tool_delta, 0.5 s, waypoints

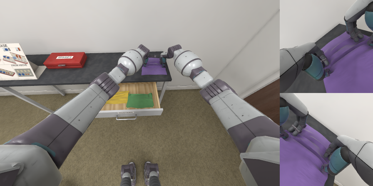R 233 656 806, 0 100 1, -14 -1 99, 27, tips 21 34 153, 30 82 155, 6 81 155. L 53 658 800, 0 100 0, -8 0 -100, 13, tips 22 -44 151, 30 -78 152, 6 -77 153. Base. Head -2 56. Camera 1477, 0 83 56, 100 0 0

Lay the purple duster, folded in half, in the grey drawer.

R499501491500500500505t500495501i500499500m500500500 L497498491500500500492t500495500i500502501m500502501 B500500500 E500500
